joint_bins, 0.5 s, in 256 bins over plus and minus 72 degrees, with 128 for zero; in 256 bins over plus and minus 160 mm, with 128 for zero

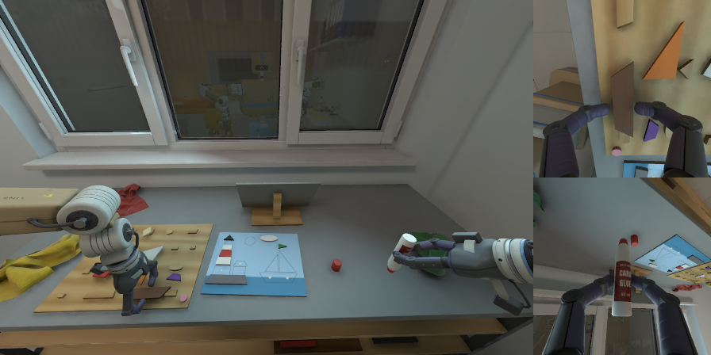R joints 113 65 -103 128 -47 -6 21, 440 -218 193, 50 48 -72, -68 73 1, 19, tips 0 -17 146, 0 18 146. L joints 110 69 -126 126 -70 -7 -19, 277 402 14, 0 0 -100, 95 30 0, 31, tips 0 24 130, 0 -24 131. Torso joints 416. Base. Head 14 31. Camera 116 22 548, 83 21 -52, 25 -97 0

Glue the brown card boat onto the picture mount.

128 128 128 128 128 128 128 7 128 128 128 128 128 128 128 128 128 128 128 128 128 15 128 124 127 128 134 127 128 128 128 128 128 128
